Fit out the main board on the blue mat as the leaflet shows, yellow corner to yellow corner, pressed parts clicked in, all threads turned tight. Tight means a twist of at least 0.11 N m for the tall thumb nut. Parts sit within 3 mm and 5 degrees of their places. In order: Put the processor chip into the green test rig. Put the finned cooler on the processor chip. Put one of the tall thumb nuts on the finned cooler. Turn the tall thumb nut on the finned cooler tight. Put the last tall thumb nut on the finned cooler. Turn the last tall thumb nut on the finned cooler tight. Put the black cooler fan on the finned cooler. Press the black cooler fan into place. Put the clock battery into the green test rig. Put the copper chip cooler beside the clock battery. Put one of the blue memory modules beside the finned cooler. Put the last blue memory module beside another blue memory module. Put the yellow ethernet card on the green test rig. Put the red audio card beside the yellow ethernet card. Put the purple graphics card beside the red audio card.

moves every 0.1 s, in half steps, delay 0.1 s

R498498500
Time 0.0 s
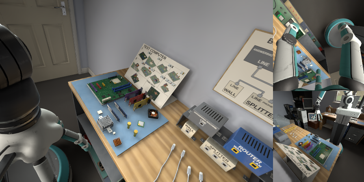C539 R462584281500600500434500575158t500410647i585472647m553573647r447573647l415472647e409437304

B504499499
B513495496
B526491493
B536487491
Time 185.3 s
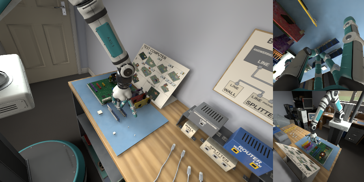C539 R501631376500600500422500437001t500494645i597468641m505507647r494508648l402468641e441488355

R497428525500478500500i495502503
R496426550498456502500i498501501r513483486l499500499
R495436573498438502500
R495456591498422502500i499500500
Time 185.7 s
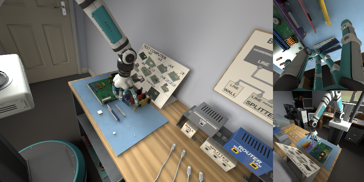C539 R501616386499600499444499417001t500494645i593470644m505507647r494508648l403469642e434483356

R493474600498414502500
R491492604498410502500i498501501
R493502604498410500500i497501501
R493516602500412500500
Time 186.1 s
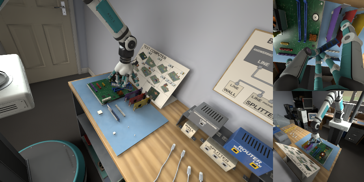C539 R499614408500600496506496400001t500494645i591470644m505507647r494508648l405469643e433487366

R492526598500416500500
R493536581500428500500m486481484r513484486
R495540562500444500500
R497536535500466500500
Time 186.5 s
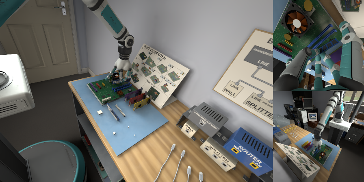C539 R498621426502600495556495417001t500494645i589471645m505507647r494508648l405469643e436495377

R499526515502484500500
R500512502
R500504498
hold
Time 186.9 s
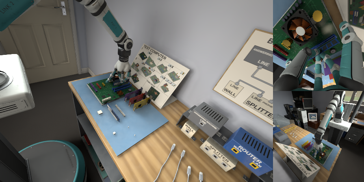C539 R498625428502600496562495422001t500494645i589471645m505507647r494508648l405469643e437497379

Rr513484487
hold
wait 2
R500498498497500495500
R498500498496500491500
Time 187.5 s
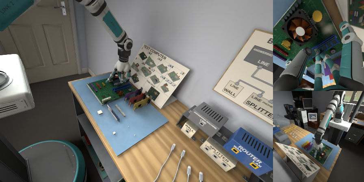C539 R498625428504600495562494421001t500494645i589471645m505507647r494508648l405469643e437497379

R498500498
Rm485481484r513485488
hold
hold
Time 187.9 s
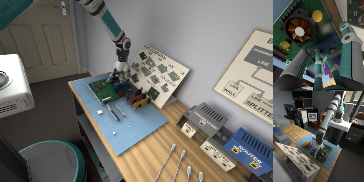C539 R498625428506600494561492421001t500494645i589471645m505507647r494508648l405469643e436497380

hold
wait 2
R500498498498500498500
R500498498493500495500
R498502498493498495500
